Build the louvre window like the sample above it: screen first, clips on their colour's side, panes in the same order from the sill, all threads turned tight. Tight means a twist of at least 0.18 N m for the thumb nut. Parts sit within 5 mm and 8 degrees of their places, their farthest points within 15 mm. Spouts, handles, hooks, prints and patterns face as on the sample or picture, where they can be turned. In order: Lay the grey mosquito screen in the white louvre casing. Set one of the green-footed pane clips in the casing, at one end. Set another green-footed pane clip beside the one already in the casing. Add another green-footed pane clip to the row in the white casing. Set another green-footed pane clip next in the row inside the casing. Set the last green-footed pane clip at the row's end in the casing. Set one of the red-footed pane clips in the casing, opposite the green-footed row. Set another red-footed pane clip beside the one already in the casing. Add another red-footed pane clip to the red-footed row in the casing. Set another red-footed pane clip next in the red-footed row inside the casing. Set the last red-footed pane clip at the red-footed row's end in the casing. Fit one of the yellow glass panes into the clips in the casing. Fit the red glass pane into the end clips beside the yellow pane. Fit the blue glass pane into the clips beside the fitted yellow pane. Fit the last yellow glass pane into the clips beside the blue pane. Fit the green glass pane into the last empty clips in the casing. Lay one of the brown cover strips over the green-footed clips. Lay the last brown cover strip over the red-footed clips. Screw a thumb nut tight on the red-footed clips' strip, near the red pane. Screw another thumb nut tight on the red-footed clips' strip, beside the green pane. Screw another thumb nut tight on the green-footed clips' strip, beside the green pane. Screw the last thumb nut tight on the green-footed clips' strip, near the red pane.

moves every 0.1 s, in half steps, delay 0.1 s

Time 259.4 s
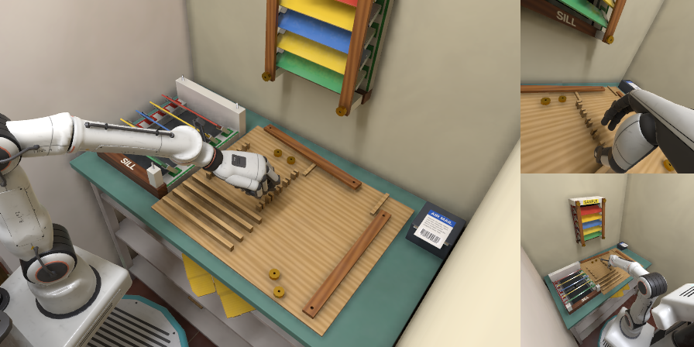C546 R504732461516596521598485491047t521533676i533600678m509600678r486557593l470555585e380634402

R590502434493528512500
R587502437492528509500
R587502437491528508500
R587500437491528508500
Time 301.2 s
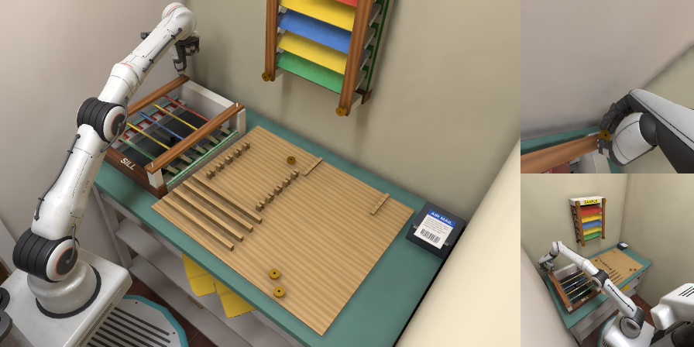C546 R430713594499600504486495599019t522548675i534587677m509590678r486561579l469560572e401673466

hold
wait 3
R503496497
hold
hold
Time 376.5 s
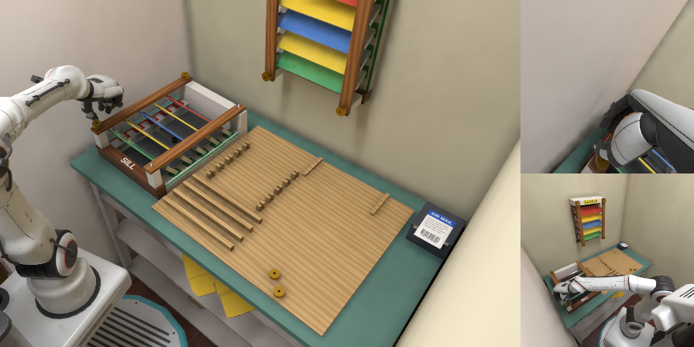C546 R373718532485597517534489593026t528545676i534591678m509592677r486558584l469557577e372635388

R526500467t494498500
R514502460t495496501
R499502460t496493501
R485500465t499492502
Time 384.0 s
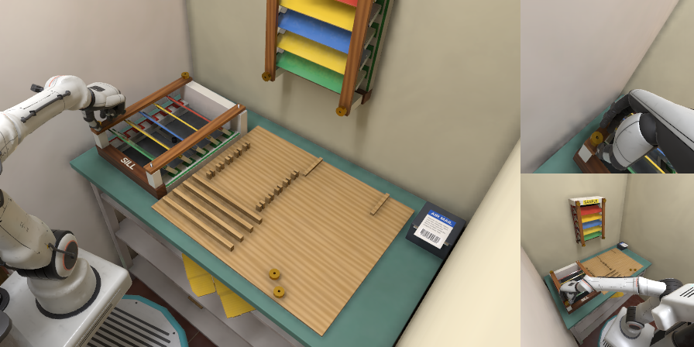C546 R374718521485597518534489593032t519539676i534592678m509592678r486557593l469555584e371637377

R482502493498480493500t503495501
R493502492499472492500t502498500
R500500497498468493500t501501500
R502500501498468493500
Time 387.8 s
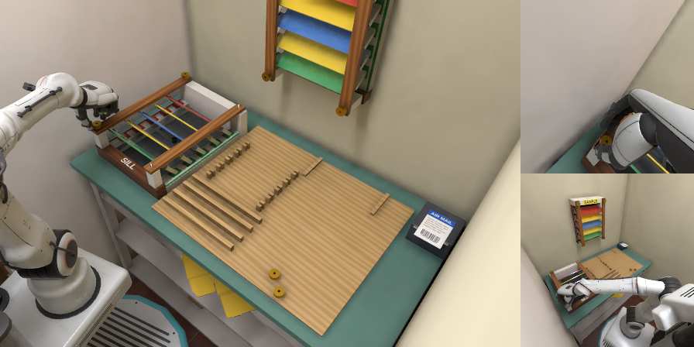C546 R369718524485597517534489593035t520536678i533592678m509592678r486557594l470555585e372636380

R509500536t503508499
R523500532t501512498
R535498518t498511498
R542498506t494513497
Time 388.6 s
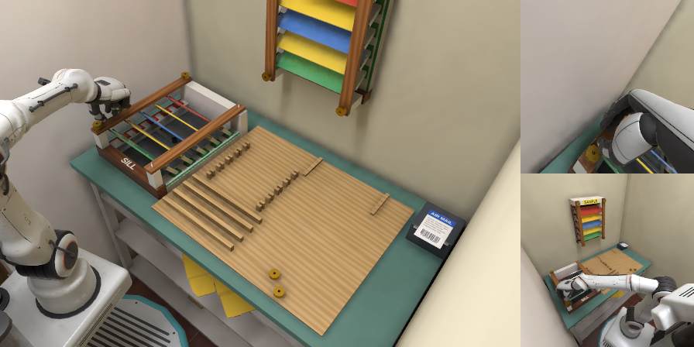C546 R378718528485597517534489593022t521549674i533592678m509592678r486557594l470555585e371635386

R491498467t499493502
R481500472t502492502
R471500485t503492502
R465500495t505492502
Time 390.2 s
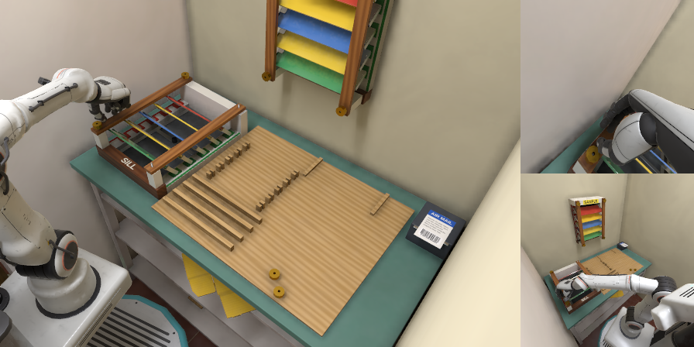C546 R378718528485597517534489593023t522549675i533592678m509592678r486557594l470555585e371635386

R491500464t497491501
R480500471t500492501
R471498482t502494501
R468500492498498499500t504494501i500502500m500502500
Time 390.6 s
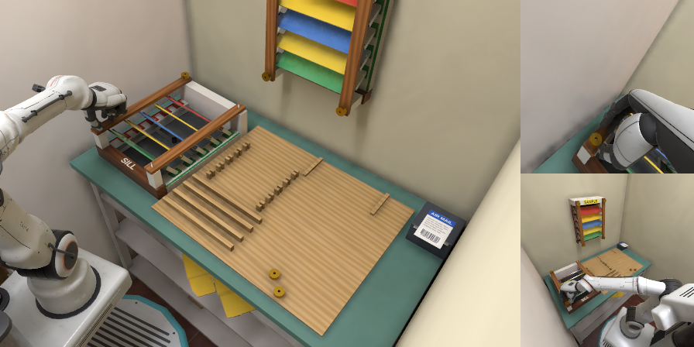C546 R375718522485597518534488593032t516540676i533592678m509592678r486557594l470555585e371636378

R478502495498486496500t504494501i500503500m500503500
R491504492498474493500t503498500
R498502493498470493500t502501500
R500500497498468493500t501503500
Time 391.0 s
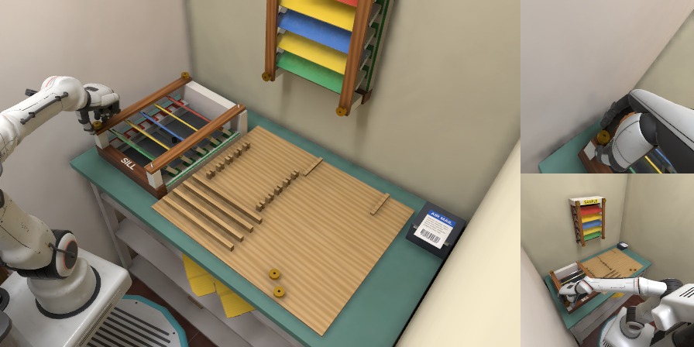C546 R371719520487598515521488597040t520534677i533595678m509595678r486557594l470555585e371637377

R499498502498468493500
R499498502498470493500
R502500501499468492500
R502498501499468492500
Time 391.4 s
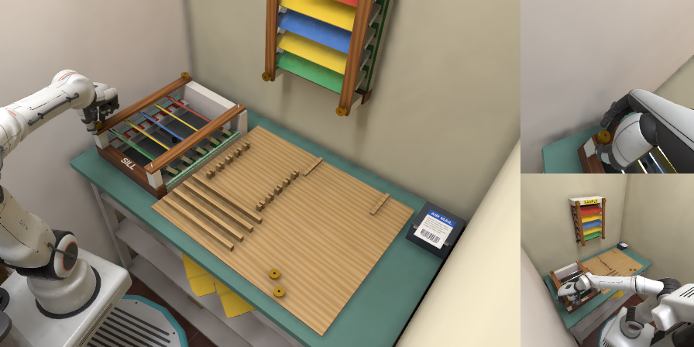C546 R371719520491599510497489599037t521537677i533595678m509595678r486557594l470555585e370636381

R500500500498468493500
R500500500498468493500
R500500500498470493500
R500500500499472494500
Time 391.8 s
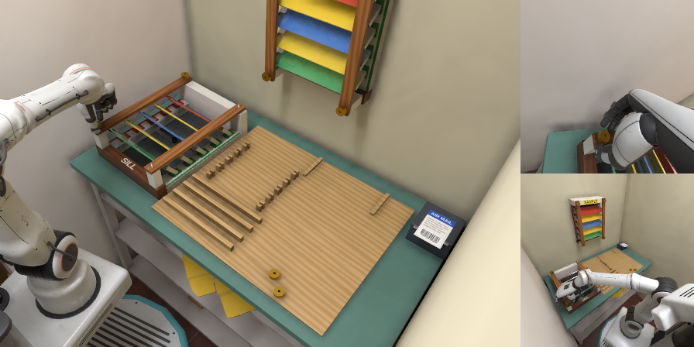C546 R371719520495600508472491596037t521537677i533595678m509595678r486557594l470555585e370635386

R500500497500482497500
hold
R501498498500500500500
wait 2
Rt500503500i500497500m500497500
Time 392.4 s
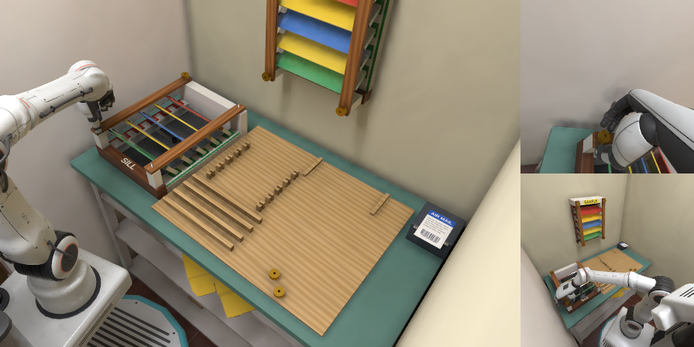C546 R371719520497600507461492592037t521537677i533595678m509595678r486557594l470555585e371635389

R501500498t501507499i500496499m500497499r500500499
Rt500503500i500497500m500498500r499500500
Rt500505500i500494500m500495500r500500501
Rt500504500r500500501
Rt500505500i500494500m500495500
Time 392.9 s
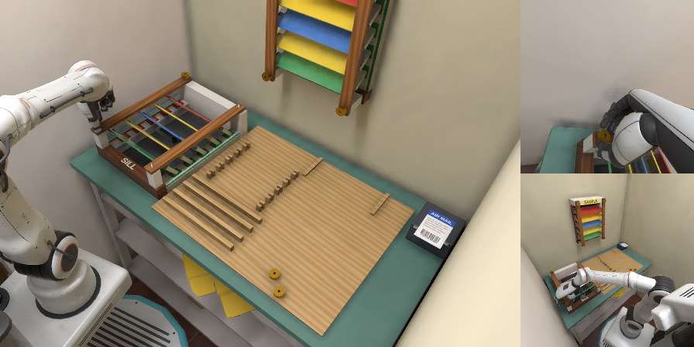C546 R371719520497600507461492592029t522542677i533591678m509592678r486557594l470555585e371635389

Rt500500499m500495500
Ri500499500m500495500
Rt500508498i499495498m500497498r500500499
R503500497t502521495i498490497m499493496r500500496l501501497
Rt503531490i498485495m499488494l501501496
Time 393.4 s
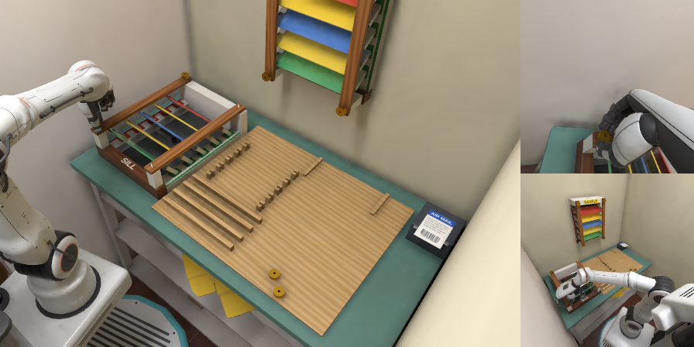C546 R371719520497600507461492592021t521544676i534586678m509586678r486557594l470555584e371635389

Rt503527491i498486495m499488495r500500496
R501498498500502500500t503528491i497484495r500500496l501501496
R500498500500516500500t504530489i497484494m499486493r500500496
R500498500500532500500r500501496l500501497
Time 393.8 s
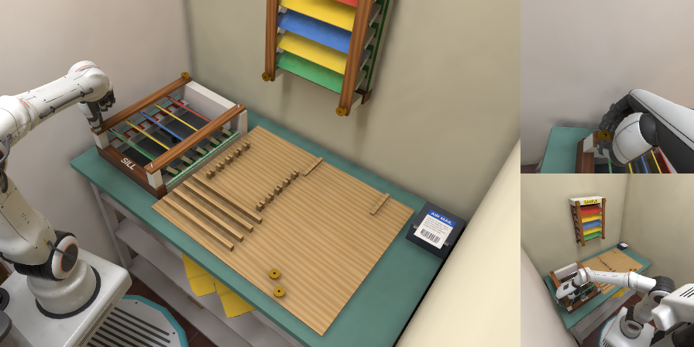C546 R371719520497600507464493593019t521546676i534586678m509586678r486557588l470557579e371635389

R501498498502538501500m499486494r500501496l500501497
R503498500502538501500r500501496l500501497
R503498500503538503500
R504498498505540504500t509530490r499501497l500501497
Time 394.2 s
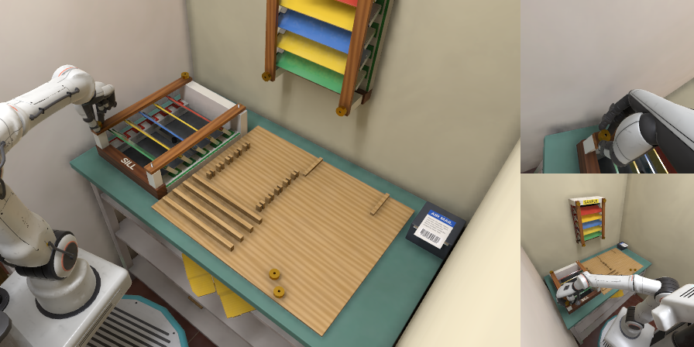C546 R371719520497600508494492599018t515547676i535584678m508587678r486558583l470558575e371636382

R504498498505540504500
R504498498502540504500t515530490m499484493r499502498l500501498
R504498498503540505500
R503496500503542505500t519529490i496485495m500484493r500502499
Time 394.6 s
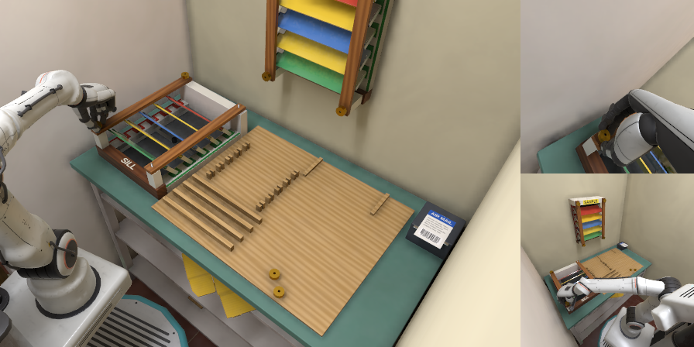C546 R371719520497599510519491598016t511548675i535584678m508586677r486559581l469560573e372636380

R503496500502540507500t521530490i495484494m500487494r500502499
R503496500504542508500t524529490
R501496498504542508500t526529490i495483494
R501494498502540507500t529529490
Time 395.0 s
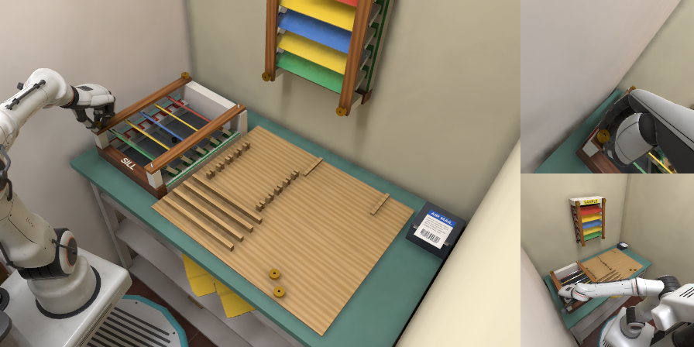C546 R371719520495599513546491588014t505550674i535584678m508584677r486561580l469560572e374636380

R503494500502526504500t519527492i496486495
hold
R497496500502504501500t510524491i496482493m500501501
Rt512526491i496480493m500496499
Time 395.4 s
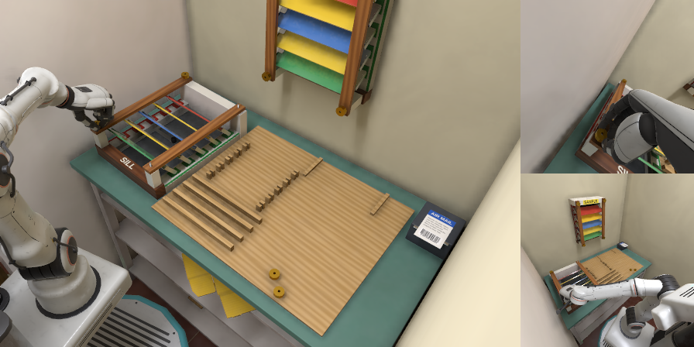C546 R372719520495599514559491580006t512553674i535587679m508575672r486561580l469560572e375636382

hold
Rt512525492i496480494m500496499
Rt511515495i496486496m500503501r500499502l501499502
Rt510497501i498498498m501513504r500495505l501498504
Rt509484502i499507499m501519504r500497512l501497510
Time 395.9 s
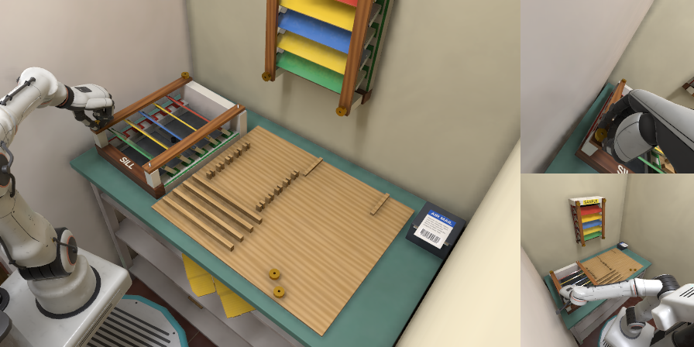C546 R372719520495599515559491580009t512553674i536588679m508578674r486559582l469558574e375636382

R498496499t510483503i499508499m501519504r500498510l501497509
Rt509484502i499508500r500500507
Rt502494501i499503500m500504501r500500503l500500503
Rt500499500i499500500r500500502l500500502
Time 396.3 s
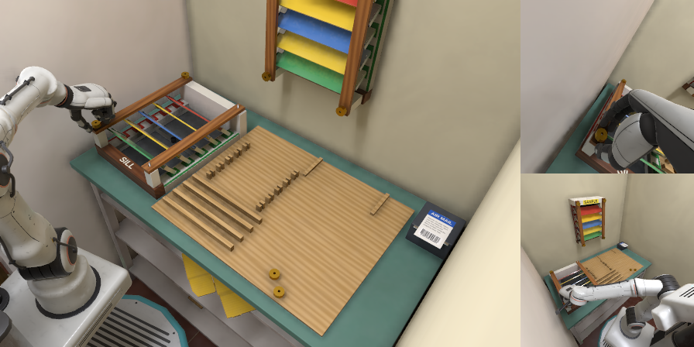C546 R371719520495599515559491580040t523536677i534597678m509596678r486557592l470555583e375636382

Rt499502500m500499500
hold
Rt499501500
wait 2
R501500498498486499500
R501500498498472496500
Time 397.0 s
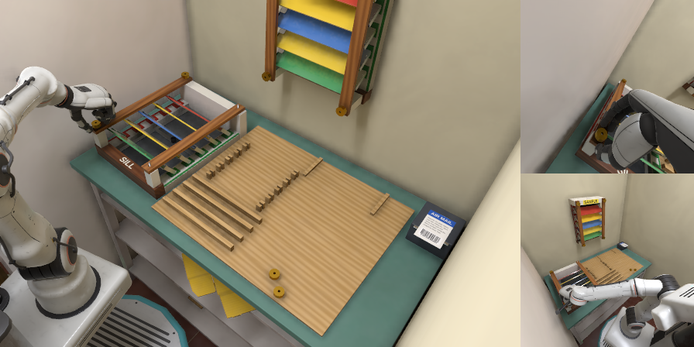C546 R371719520495599514558492581038t521537677i534596678m509596678r486557594l470556585e375636382

R503498500498466496500
R501498498500466497500
R501498498500466497500
R501498498500468497500
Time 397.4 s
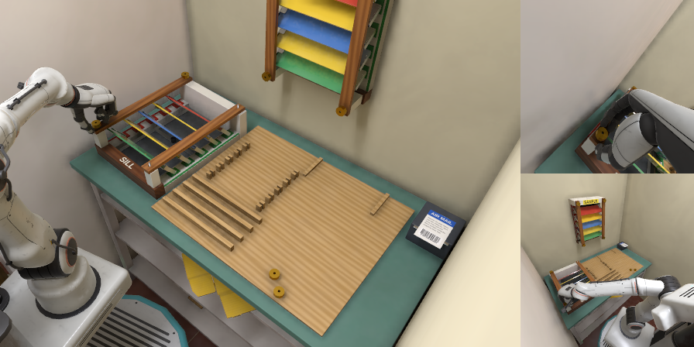C546 R371719520495599511539491592038t521537677i534596678m509595678r486557594l470556585e374636380

R503498500500468497500
R503500500500468497500
R501500498500468497500
R501498498500466497500
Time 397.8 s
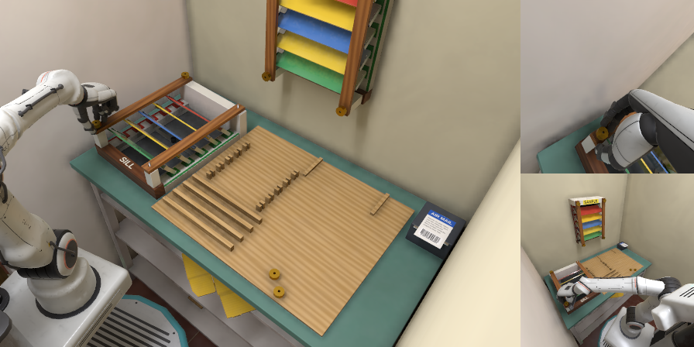C546 R371719520496599509511491599038t521537677i534596678m509595678r486557594l470556585e372636380

R501498498500466497500
R500500500500468497500
R500500500500468497500
R501500498500468497500
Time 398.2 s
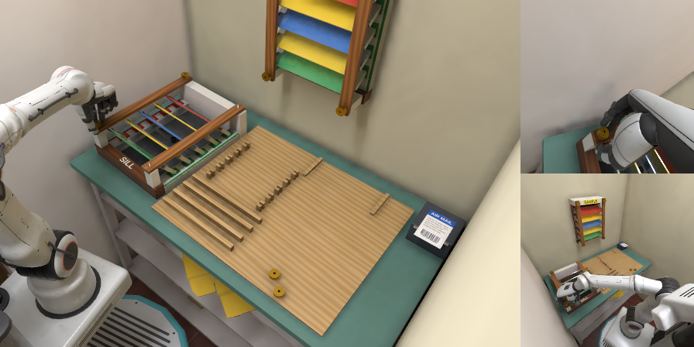C546 R371719520497600508488492599038t521537677i534596678m509595678r486557594l470556585e371635383

R503498500500468497500
R503500500500468497500
R501500498500480500500
Ri500499500
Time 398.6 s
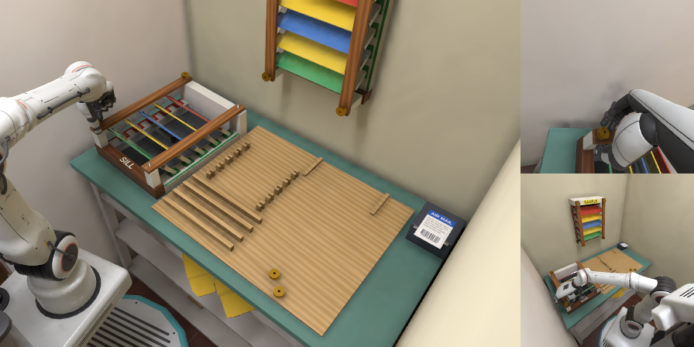C546 R371719520498600507464492593038t521537677i534596678m509595678r486557594l470556585e371635388

hold
hold
R496500502500502500500
R492500507t500504500i500496500m500497500
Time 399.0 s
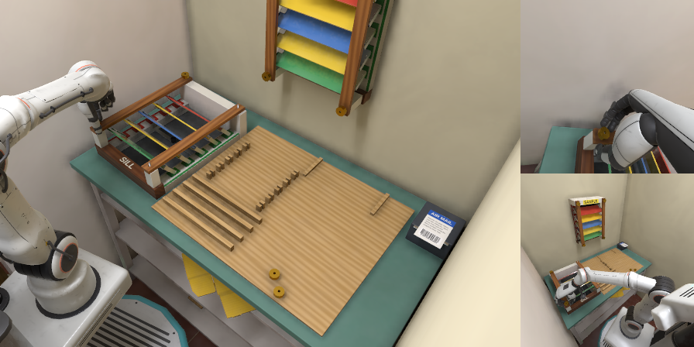C546 R371719520497600507462492592038t521537677i534596678m509595678r486557594l470556585e371635389

R493498505500502500500t500506500i500494500m500494500
Rt500506500i500494500
Rt500505500i500493500m500494500
Rt500505500i500493500m500494500
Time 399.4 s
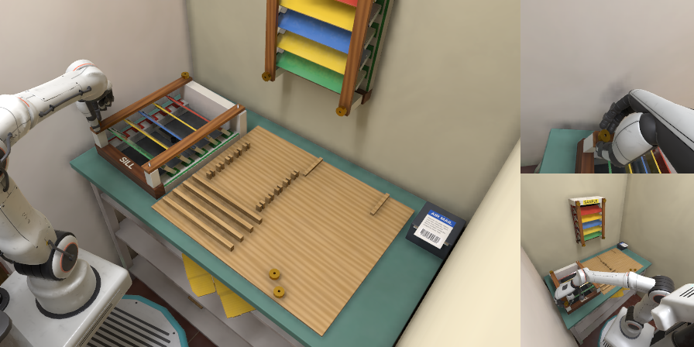C546 R370719521497600507463492592025t521544677i534589679m509590678r486557594l470556585e371635389

Rt500505500i500493500m500499500
Rt500502499i500498499m500498499
Rt501512496i499494497m500493496r500500498l501500498
Rt502521493i498490496m499488495r500500496l501500496
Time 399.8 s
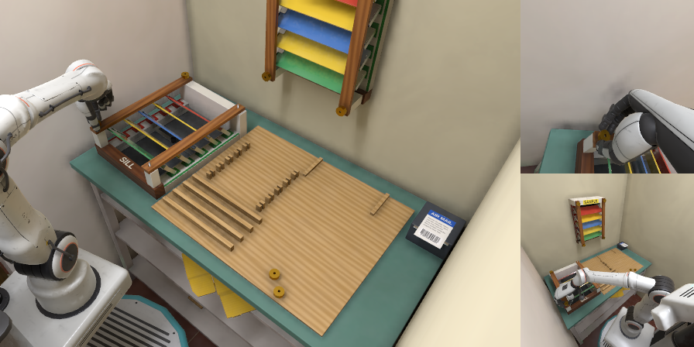C546 R370719521497600507463492592021t522546677i534586678m509589678r486557594l470556585e371635389

Rt502522493i498489496m499488495r500500496
R501498498500502500500r500500496l501501496
R501498498500516500500r500500496l501501496
R501498498500532500500r500500496
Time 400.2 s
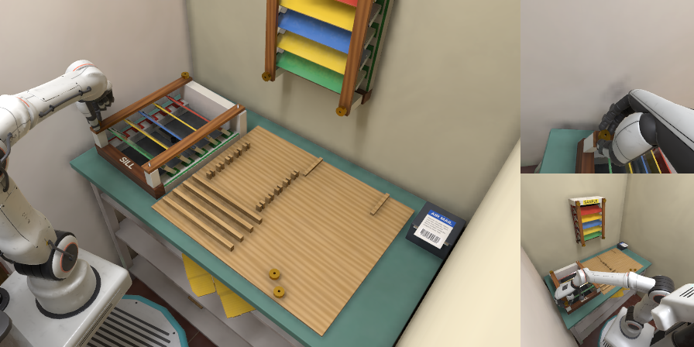C546 R370719521497600507467493594018t521547676i534584678m509588678r486557588l470556579e371635388

R501498498502538501500r500501496l500501497
R503498500502538501500r500501496l500501497
R504498498503538503500t507522493i497490497m500487495r500501496l500501497
R504498498505540504500t509525492i497488496m499485494r500501496l500501497
